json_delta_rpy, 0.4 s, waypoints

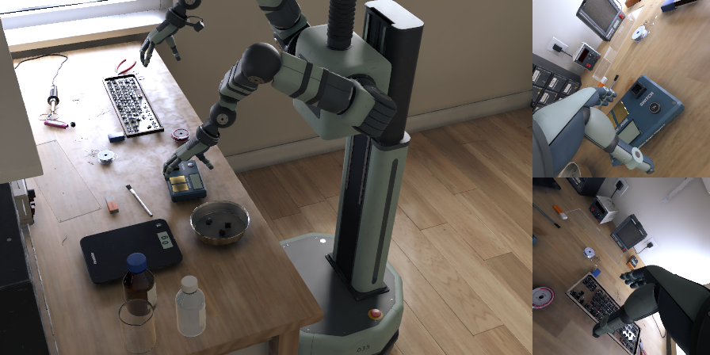R 426 -367 224, 0 0 -100, 100 0 0, 81, tips 13 -10 103, 18 89 104, 3 90 105, -11 90 102. L 452 -56 42, -1 0 -100, -99 11 1, 81, tips 13 22 96, 18 -101 97, 3 -102 98, -11 -103 95. Camera 880 1389 1166, -33 -72 -60, -92 39 3

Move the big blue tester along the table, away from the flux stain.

{"right": {"position": {"x": 0.1, "y": 0.9, "z": 0.4}, "rotation": {"roll": -0.1, "pitch": -0.1, "yaw": 0.0}}, "left": {"position": {"x": 0.3, "y": -0.2, "z": -25.6}, "rotation": {"roll": -0.1, "pitch": -0.2, "yaw": 0.0}, "thumb": {"thumb_x": 0.0, "thumb_y": 0.2, "thumb_z": 0.0}, "index": {"index_x": 0.1, "index_y": 0.3, "index_z": 0.0}, "middle": {"middle_x": 0.0, "middle_y": 0.7, "middle_z": -0.1}, "ring": {"ring_x": -0.1, "ring_y": 0.0, "ring_z": 0.0}}}
